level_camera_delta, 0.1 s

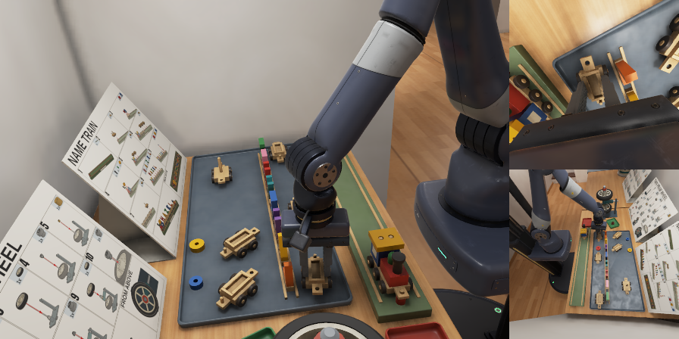R 54 560 551, -1 100 0, -100 -1 7, 27. Base. Camera 601, -5 52 85, 99 10 0

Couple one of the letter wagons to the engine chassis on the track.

R500499500500500500490 B500500500
